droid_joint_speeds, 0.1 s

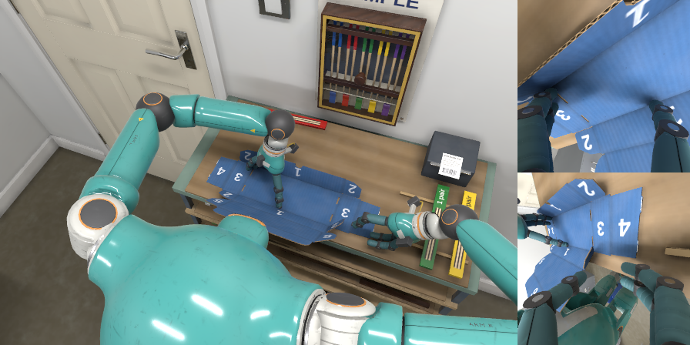R joints 47 97 -56 122 134 -45 102, 335 -229 922, -1 71 -71, 0 -71 -71, 48, tips 0 -33 145, 12 32 146, -12 32 147. L joints 89 37 -78 96 -88 95 -49, 401 71 879, -18 17 -97, -60 -80 -3, 126, tips 0 75 146, 12 -73 147, -12 -74 147. Torso joints 471. Base. Camera -128 -234 1855, 48 29 -83, 39 -92 -9

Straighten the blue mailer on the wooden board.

[-0.01, 0.01, 0.00, 0.01, 0.00, 0.01, -0.01, 0.62, 0.000, 0.000, 0.000, 0.000, 0.000, 0.000, 0.000, 0.000, 0.000, 0.00, -0.01, 0.00, -0.03, 0.00, 0.00, -0.02, 0.00, 0.000, 0.000, 0.000, 0.000, 0.000, 0.000, 0.000, 0.000, 0.000, 0.000, 0.000, 0.000, 0.00]
